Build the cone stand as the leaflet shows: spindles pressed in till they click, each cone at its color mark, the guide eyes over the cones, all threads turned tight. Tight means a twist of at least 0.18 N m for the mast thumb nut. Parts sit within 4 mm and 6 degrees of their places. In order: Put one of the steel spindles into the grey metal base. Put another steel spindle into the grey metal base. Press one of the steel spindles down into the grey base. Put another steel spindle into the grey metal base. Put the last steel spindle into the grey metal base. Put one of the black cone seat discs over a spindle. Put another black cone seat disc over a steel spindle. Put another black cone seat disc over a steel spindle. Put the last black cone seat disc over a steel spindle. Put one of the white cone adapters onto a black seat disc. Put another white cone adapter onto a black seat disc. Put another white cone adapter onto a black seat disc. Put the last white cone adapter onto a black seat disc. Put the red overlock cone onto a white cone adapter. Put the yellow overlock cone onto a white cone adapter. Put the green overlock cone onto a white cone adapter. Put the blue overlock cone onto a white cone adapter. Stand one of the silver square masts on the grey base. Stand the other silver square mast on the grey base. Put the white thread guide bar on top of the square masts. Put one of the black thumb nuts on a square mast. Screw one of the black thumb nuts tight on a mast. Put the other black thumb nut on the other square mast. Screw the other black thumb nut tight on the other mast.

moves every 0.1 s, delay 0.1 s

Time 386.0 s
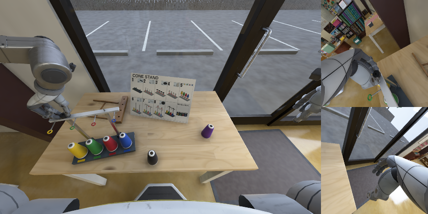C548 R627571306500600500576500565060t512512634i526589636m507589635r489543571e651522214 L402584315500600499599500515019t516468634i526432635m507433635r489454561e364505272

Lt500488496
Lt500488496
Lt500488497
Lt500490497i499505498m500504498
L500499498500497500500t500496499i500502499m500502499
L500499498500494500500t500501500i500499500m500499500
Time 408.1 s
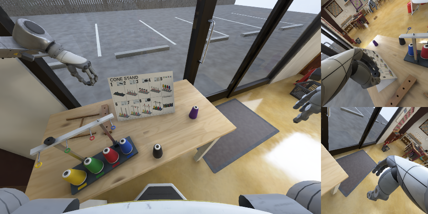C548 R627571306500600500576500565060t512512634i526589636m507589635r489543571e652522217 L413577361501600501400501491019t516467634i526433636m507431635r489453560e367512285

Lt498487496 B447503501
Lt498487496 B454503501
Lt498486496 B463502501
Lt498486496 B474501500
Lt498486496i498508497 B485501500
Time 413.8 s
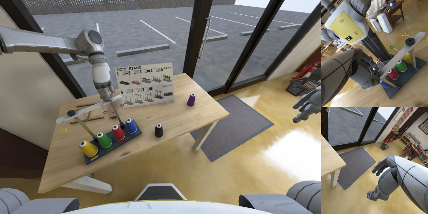C548 R627571306500600500576500565060t512512634i526589636m507589635r489543571e652522214 L441584341501600500463500593019t516468634i525433635m507432635r489453560e384513303

L500501500501552501500t495486496
L500501499501552501500t495486496e525491514
L500501499500552501500t495486496e525483509
L500500499500552501500t495486496e522477503
L500500499500552501500t495486496
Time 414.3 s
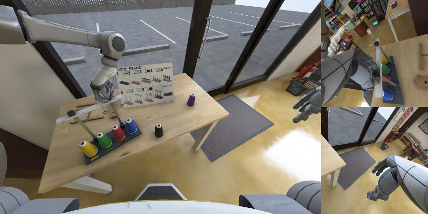C548 R627572306500600500576500565060t512512634i526589636m507589635r489543571e651522214 L441584341501600500563499578019t516468634i525433635m507432635r489453560e397508311

L499500499501552501500t495486496
L499500499501552501500t495486496e500486492
L499501499501552501500t495486496
L499500499500552500500t495486496
L499500499500552500500t495486496e480491480
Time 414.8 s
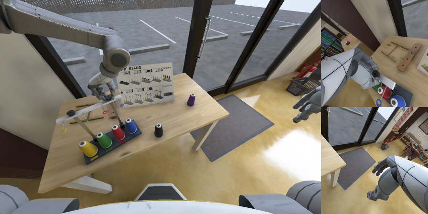C548 R626571306500600500576500565060t512512634i526589636m507589635r489543571e651522214 L441584341500600500600500492019t516468634i525433635m507432635r489453560e398499307

L499501499501552500500t495486496
L499500499501552500500t495486496e464504471
L499500499501552500500t495486496
L499500499501552499500t495486496
L499500498500552499500t495486496
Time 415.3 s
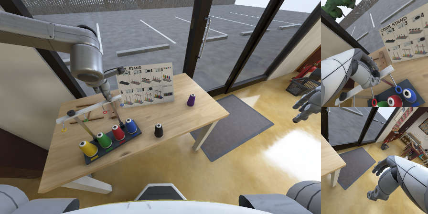C548 R626572306500600500576500565060t512512634i526589636m507589635r489543571e651522214 L441585342500600500558500418019t516468634i525433635m507432635r489453560e381499293

L499500498500552499500t495486496e464515456
L498500499501548499500t495486496
L498500500501536499500t495486496
L499500500501523498500t495486496
L499500500501511498500t495486496
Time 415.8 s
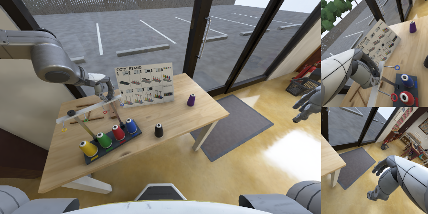C548 R627571306500600500576500565060t512512634i526589636m507589635r489543571e652522214 L441584342499600500471499404019t516468634i525433635m507432635r489453560e365506274

Lt495486496
Lt495486496
Lt495486496
Lt497491498i499504499m500503499
L499499499500497500500t499499500i500501500m500501500
L500499499500492500500t500501500i500499500m500499500
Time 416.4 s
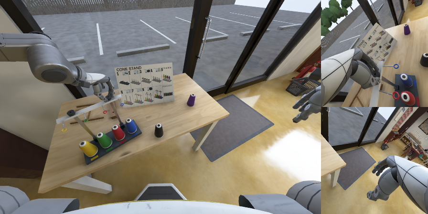C548 R627571306500600500576500565060t512512634i526589636m507589635r489543571e651522214 L441584342500600500465500406019t516468634i525433635m507431635r489453560e363507271

L500499499500488500500
L500499498500480500500t500500499i500499500m500499500
L500499498500465500500t500501500i500499500m500499500e520485525
L500499499500454500500t500503500i500496500m500496500
L501498500500449501500
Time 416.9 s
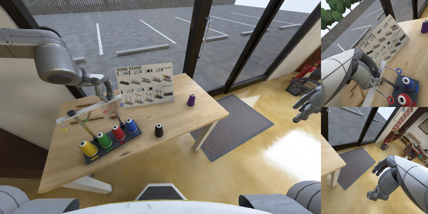C548 R627571306500600500576500565060t512512634i526589636m507589635r489543571e652522214 L441584341501600500500500400023t515470634i526431635m507429635r489453560e368504277

L501499500499448502500m500498500e544485548
L500499500499449502500i500498500r500502505
L500499499500449502500r500503507
L499500498500449501500r500503507e537501534
L499500498499448501500r500501506
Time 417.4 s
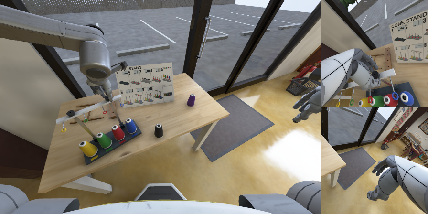C548 R627572306500600499576500565060t512512634i526589636m507589635r489543571e651522214 L441584342501600500582499443029t515473634i526427635m507427635r489455564e387498298

L499499499499448501500
L499500499499449501500r500500503e524502517
L499500499499449500500e519500512
L500499499499449500500
L499500499499449499500
